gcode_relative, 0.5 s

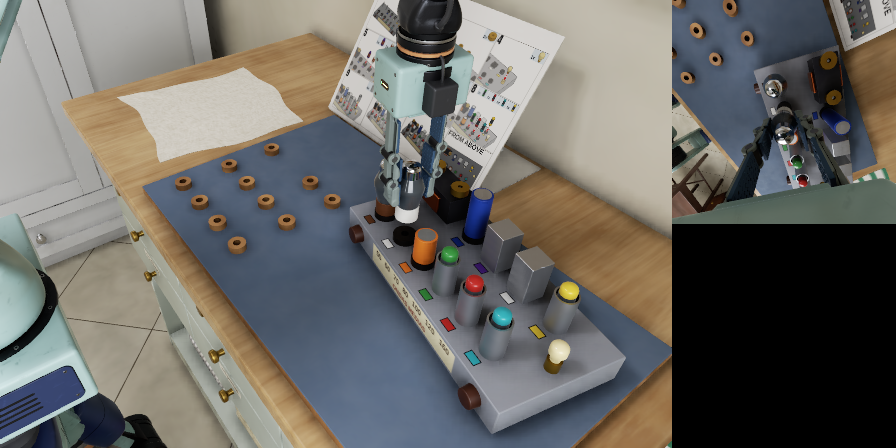R 535 -109 164, 0 0 -100, 98 -21 0, 38. Base. Camera 117 -523 600, 44 61 -66, 81 -59 0

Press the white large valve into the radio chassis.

G91 G1 X0.2 Y-0.9 Z-8.5 A0.0 B0.0 C0.0 S28.4
